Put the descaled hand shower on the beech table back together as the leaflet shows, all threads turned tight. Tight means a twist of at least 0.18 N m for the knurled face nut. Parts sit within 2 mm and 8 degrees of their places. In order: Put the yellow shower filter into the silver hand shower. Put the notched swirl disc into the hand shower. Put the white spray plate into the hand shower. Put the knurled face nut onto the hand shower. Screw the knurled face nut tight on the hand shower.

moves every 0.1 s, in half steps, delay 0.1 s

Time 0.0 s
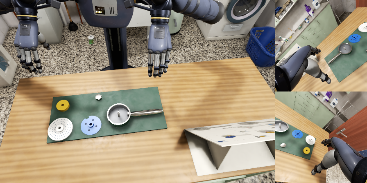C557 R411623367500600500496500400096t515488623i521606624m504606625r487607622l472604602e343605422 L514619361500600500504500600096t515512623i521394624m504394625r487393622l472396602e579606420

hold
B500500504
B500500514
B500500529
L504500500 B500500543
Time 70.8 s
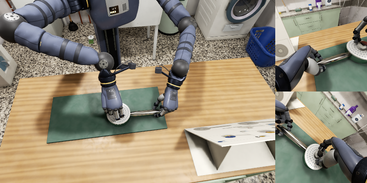C557 R480667335499600500535500406036t515521625i524572625m506572625r490540564l478540558e398594373 L522679340451587493485500599011t514471624i515434625m506455563r490457556l478459551e566643445

R499500498501422498500r500500502
R499498498499430498500m500501500
R499500498499434498500l500499501
R501498496502436499500e489542497
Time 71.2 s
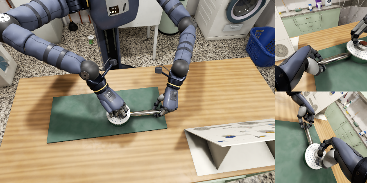C557 R480667335500600500581500441036t515521625i524572625m506572625r490540566l479540559e388596376 L522679340451587493485500599011t514471624i515434625m506455563r490457556l478459551e566642445

R499500496500434500500
R498502499500432500500
R500500500499430498500
R502500501499420498500
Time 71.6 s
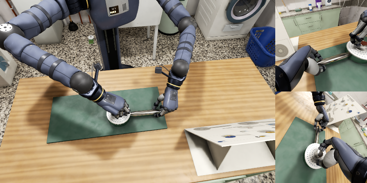C557 R480667335500600500599500487036t515521625i524572625m506573625r490540566l479539560e388605374 L522679340451587493485500599011t514471624i515434625m506455563r490457556l478459551e566643445

R502500499500410500500
R502500499500402500500e580522474
R502500499500396500500
R500498500498394501500
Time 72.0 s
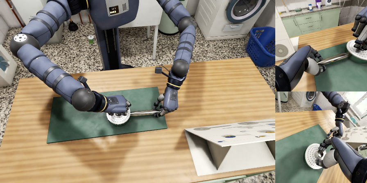C557 R480667335501600500585499553036t515521625i524572625m506573625r490540566l479539560e399612370 L522679340451587493485500599011t514471624i515434625m506455563r490457556l478459551e566642445

R500500500498394501500e621502487 Le500502500
R500500500499402502500
R500498500499416502500
R500500500499446502500
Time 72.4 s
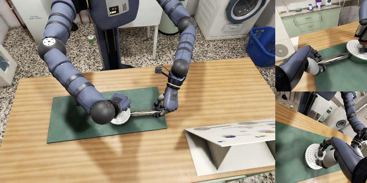C557 R480667335502600501526499597036t515521625i524572625m506573625r490540566l479539560e424613367 L522679340451587493485500599011t514471624i515434625m506455563r490457556l478459551e566643445

R498500501499478502500
R498500499
hold
R500500500499500502500
